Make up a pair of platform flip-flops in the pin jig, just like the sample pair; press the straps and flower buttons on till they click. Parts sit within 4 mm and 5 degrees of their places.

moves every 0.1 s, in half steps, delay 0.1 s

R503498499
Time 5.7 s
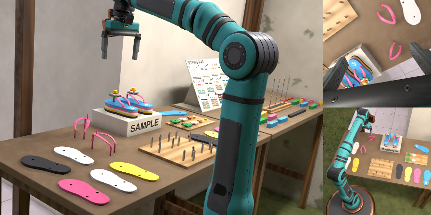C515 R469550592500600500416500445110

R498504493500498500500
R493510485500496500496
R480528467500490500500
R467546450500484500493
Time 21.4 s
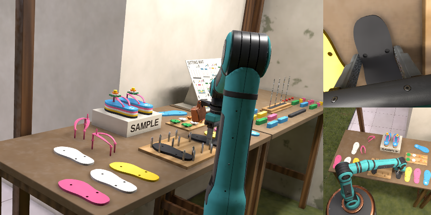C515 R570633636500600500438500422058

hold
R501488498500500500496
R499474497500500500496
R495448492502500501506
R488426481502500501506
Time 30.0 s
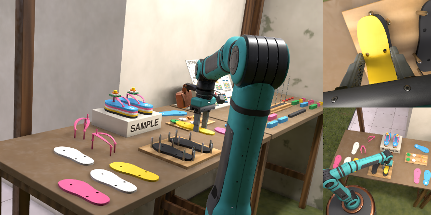C515 R546613604501600500438500422046

R413512394
R424518409497500501506
R440522430
R461518454
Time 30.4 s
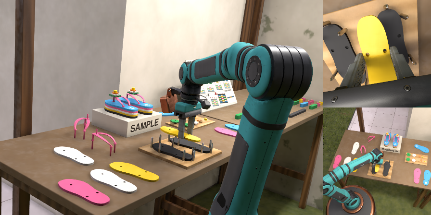C515 R534615589501600500438501421045

R478514473
R490506486
hold
hold
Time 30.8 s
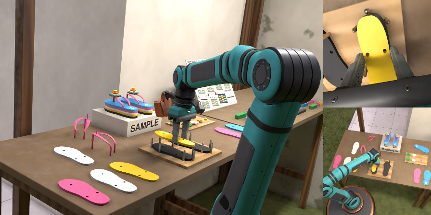C515 R530617584500600499438499422045

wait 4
R502498501
hold
hold
hold
R501504498502498501500
R501512498
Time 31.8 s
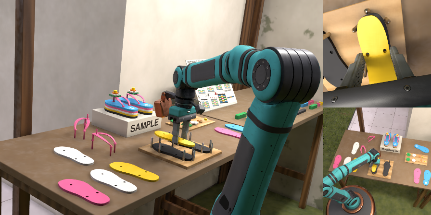C515 R530617584500600499438499422045

R501522498
R503528499
R503534499
R501536498
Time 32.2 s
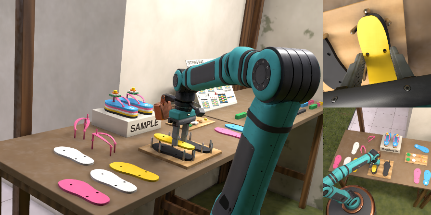C515 R530621584500600500439500421045

R501532498
R501524498
R501516498
R501510498
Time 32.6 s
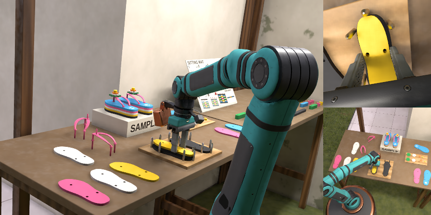C515 R530627584500600500439500421045

hold
R501500498501500498523
hold
hold
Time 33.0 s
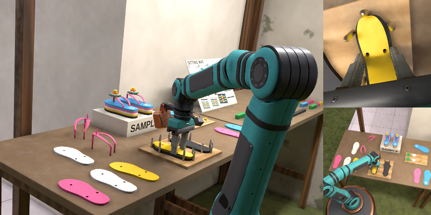C515 R530628584500600500439500421051

hold
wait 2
R501486498
R499474496
R487458478
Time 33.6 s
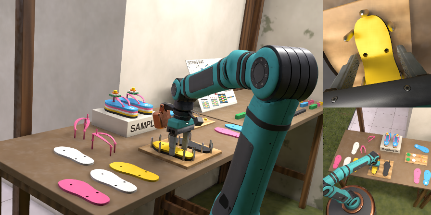C515 R530628584501600500439500421068

R471452456500498500503
R451454429499496502500
R441466411499494502500
R432482401499494502500
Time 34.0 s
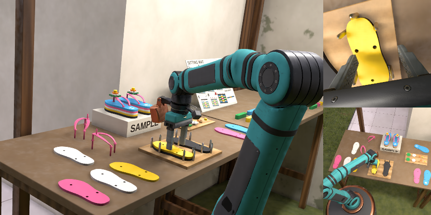C515 R526621578501600500440501420071

R429492396500492500503
R429500396
R432506395499494502500
R433510397499494504500
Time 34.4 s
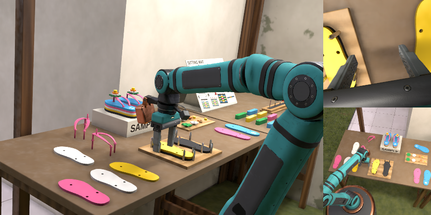C515 R513618560501600501443501418074

R437514405499494504500
R448516421497494501500
R460518441
R473514463497498501500
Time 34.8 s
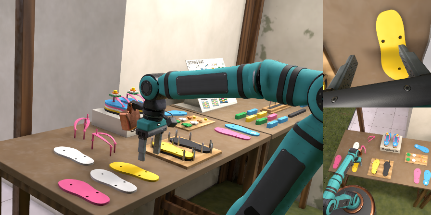C515 R502621544501600501446501416074

R485510477
R493506489
R498502495
hold
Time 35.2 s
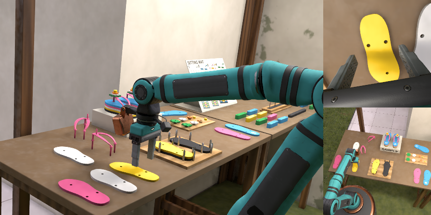C515 R499623539500600500447500415074

hold
R500508500
R500520500500500500496
R500536500
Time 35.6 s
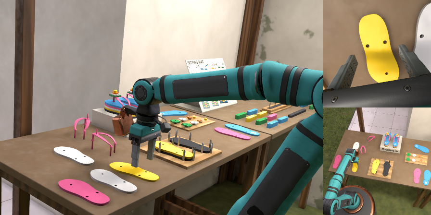C515 R499624539500600500447500415071

R500544500500500500496
R500542500
R500532500500502500496
R500520500
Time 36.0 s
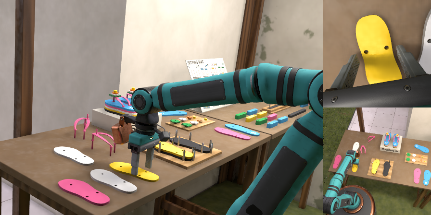C515 R499631539500600500447500415063

R501512498500500500496
hold
R501500498502500501496
hold
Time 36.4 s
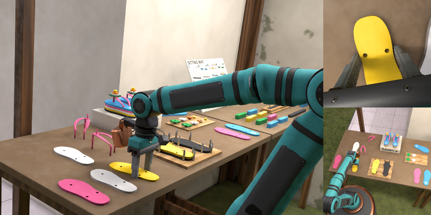C515 R499633539500600500446500416058

R500498500500500500496
hold
R500500500500500500496
R501496498
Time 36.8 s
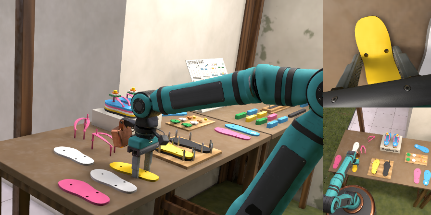C515 R499633539500600500446500416053

R503486499500500500496
R505470504500500500500
R517448523500500500496
R534432546500502500506
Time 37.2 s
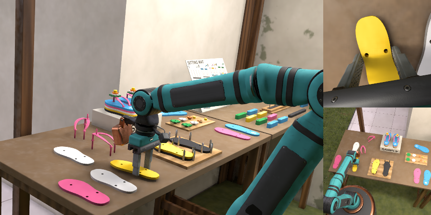C515 R499631539500600500446500416051

R553430572500502500506
R566440588501504498506
R575454599501504498506
R578464607503504499506
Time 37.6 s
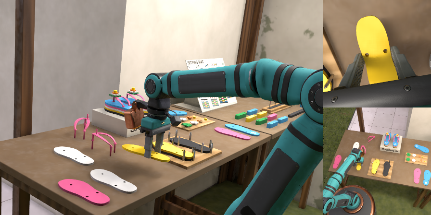C515 R510618554499600499444499417048

R581472610503504499506
R581478610503504497500
R581484610501504496506
R581490610501504496500
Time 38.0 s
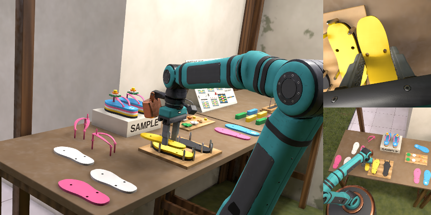C515 R523614573499600500442499418046

R583496611501504498506
R583500611501504498500
R581506610501504498506
R579512605501504496500
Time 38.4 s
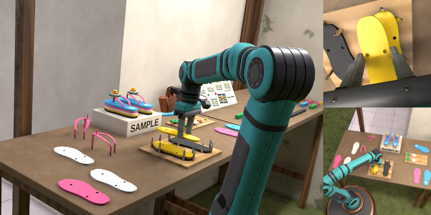C515 R536614590499600499441499420046

R569516591
R555516571501502498506
R536512547
R521510529503502499500
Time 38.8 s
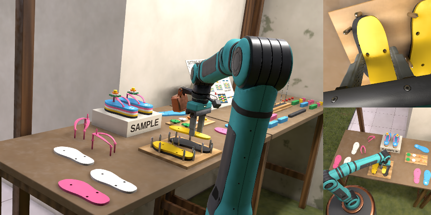C515 R547616606500600499439499421045

hold
hold
R501498498500500500500
hold
hold
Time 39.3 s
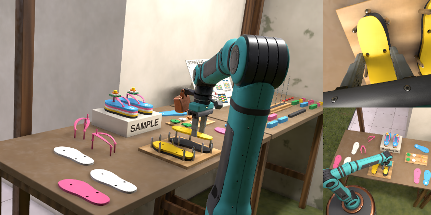C515 R549617608501600500438501421045

R501504498
R501512498
R499522497
R499528497
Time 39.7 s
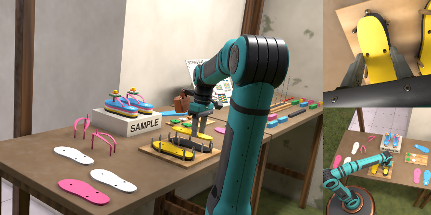C515 R549619608500600500439500421045

R499532497
R501534498
R501530498
R501524498
